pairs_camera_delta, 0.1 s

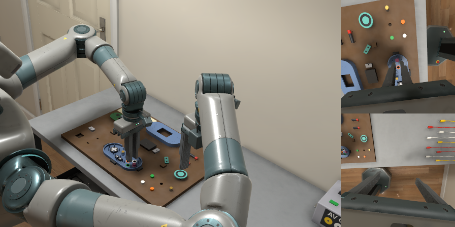R 76 166 991, -7 84 54, 58 47 -66, 128. L -137 152 1406, -7 84 54, -68 35 -64, 16. Base. Camera 945, 6 -84 -54

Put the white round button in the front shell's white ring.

R: position x=+0 y=+0 z=+0 | L: position x=+17 y=+18 z=-30 rotation rx=+0.0 ry=+0.4 rz=+0.3 | base forward=+0 left=+0 turn_left=+0.0
